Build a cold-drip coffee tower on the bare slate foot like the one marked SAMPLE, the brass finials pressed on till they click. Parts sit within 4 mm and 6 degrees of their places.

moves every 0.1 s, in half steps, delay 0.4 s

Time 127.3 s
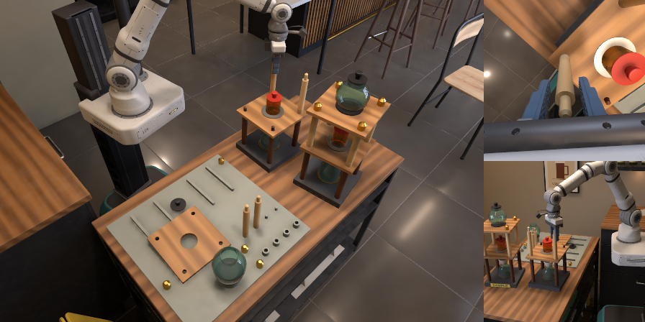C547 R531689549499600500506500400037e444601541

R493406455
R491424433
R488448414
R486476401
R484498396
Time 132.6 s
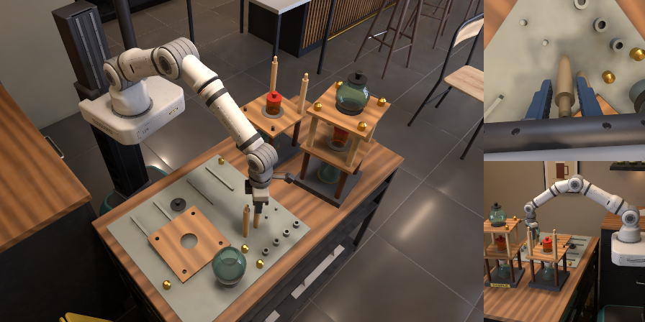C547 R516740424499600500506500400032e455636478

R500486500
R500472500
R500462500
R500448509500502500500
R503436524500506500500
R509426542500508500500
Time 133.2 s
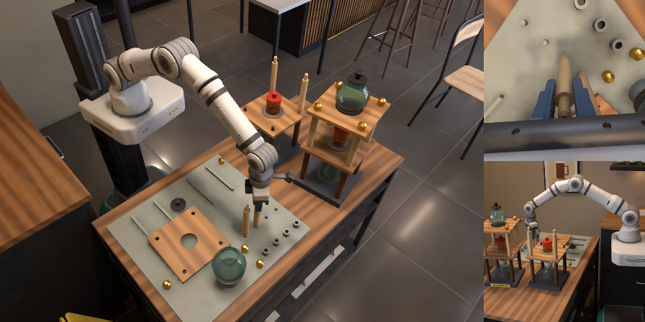C547 R516739424499600500506500400021e455635478

R511422559500508500500
R514426569502510501500
R515428577502512501500
R517432578500512500500
R516434579500512500500
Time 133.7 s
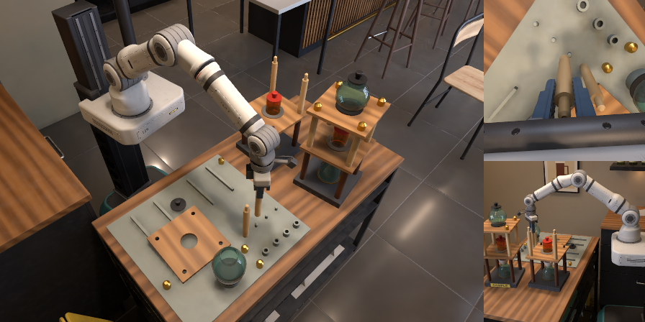C547 R517726427500600500503500400021e452627483

R516436582500512500500
R518436583503512499500
R518438583503512499500
R518440583500512500500
R517442585500512500500
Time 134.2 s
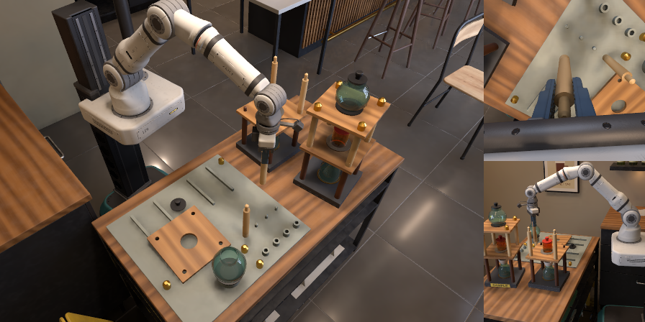C547 R521705449499600500492500400021e448614497

R516442587502512501500
R517444585502510501500
R517446580500510500500
R515454572500508500500
R513462560500506500500
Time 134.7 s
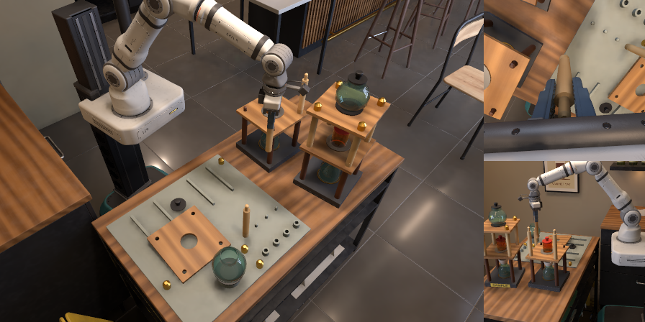C547 R525688472500600500480500402021e444605510

R508474543
R505482528502502501500
R503490515
hold
R500500500
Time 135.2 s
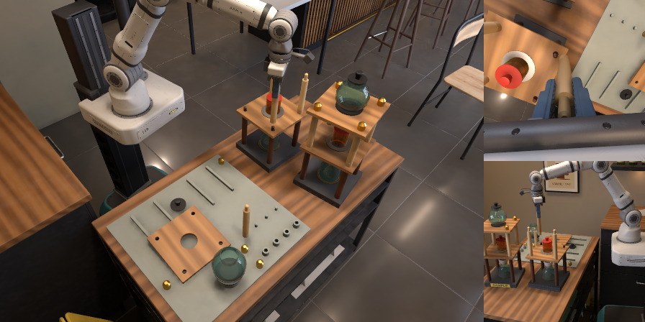C547 R529675492499600500472499404021e442601520

hold
hold
R500510500
R500522500
R500538500499500497500
R500548500
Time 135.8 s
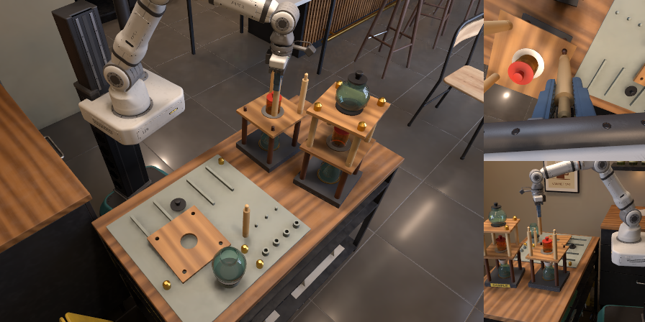C547 R530672496499600500471500404021e442601521

R498544499
R500532500
R500522500
R500516500
R500518500
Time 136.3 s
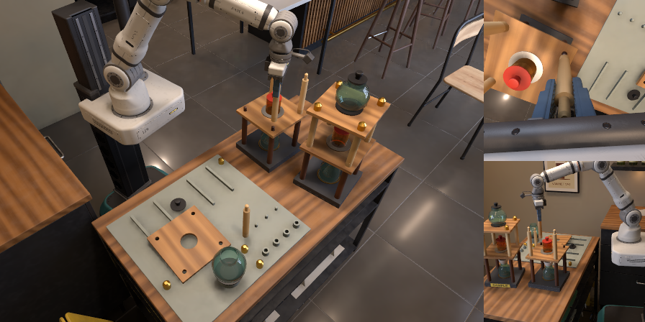C547 R530680496500600500471500404021e442601521

R500522500
R498520499
R500516500
R500508500
hold
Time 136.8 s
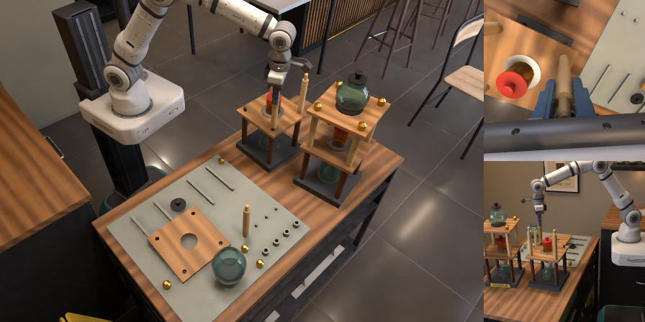C547 R530687496500600500471500404021e444602521

hold
R500502500500500500516
hold
hold
hold
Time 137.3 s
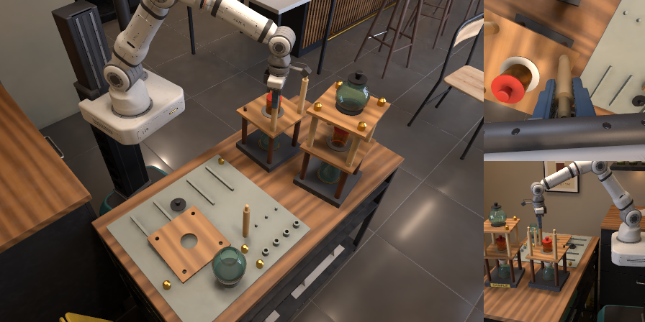C547 R530690496500600500471500404021e444603520

hold
hold
R500492500
R500482500
R498462499
R498438499500502500500
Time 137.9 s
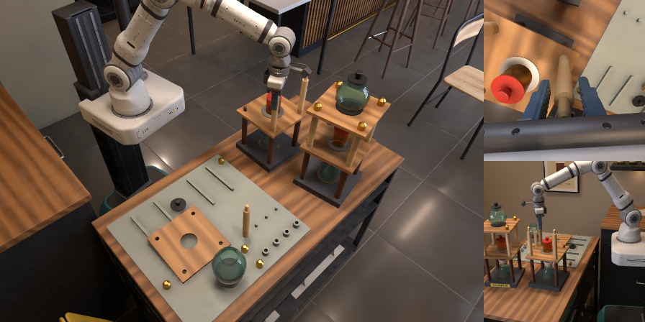C547 R530691496500600500471500404037e445603520

R497416496
R498402492500504500500
R494398481500506500500
R488402464500508500500
R483424440500508500500
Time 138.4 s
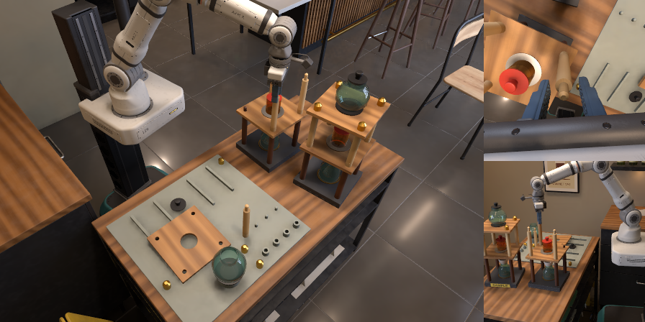C547 R530680496500600500471500404037e443602521

R476458416500510500500
R471496404501510503500
R471528404501508503500
R473548408500508500500
R473558412498510499500
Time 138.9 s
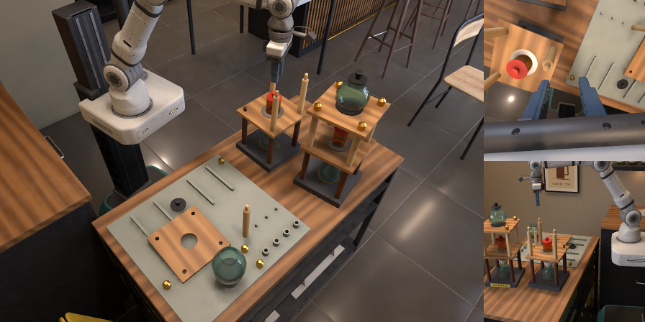C547 R527656485500600500465500406037e439600518

R473566417498510499500
R475570420498510499500
R476574423500510500500
R478576424500510500500
R479578427500510500500
